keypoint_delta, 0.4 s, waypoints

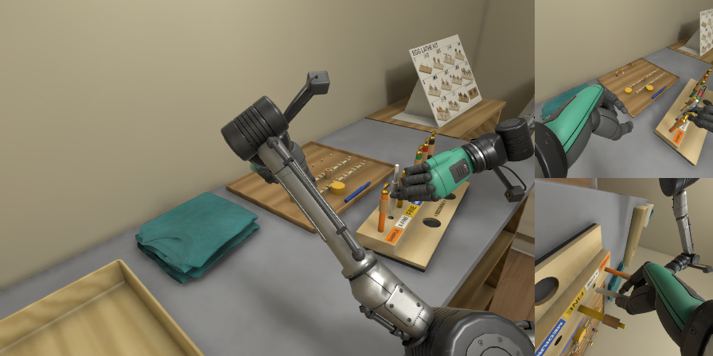R 243 382 604, -70 48 53, -60 2 -80, 0, tips 15 35 125, 16 56 126, 7 44 68, -10 41 60, -21 40 54. L 47 296 532, 52 82 22, 39 0 -92, 8, tips 15 -30 125, 15 -63 126, 6 -43 74, -10 -40 66, -21 -40 59. Base. Camera 489, -3 48 88, 100 7 0

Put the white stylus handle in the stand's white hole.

R501502500498505496498503496t500507498i501492498m500500500r500500501l500499500 L500500500501500495497500504t500501500i500500500m500500500r500500499l500500500 B500500500
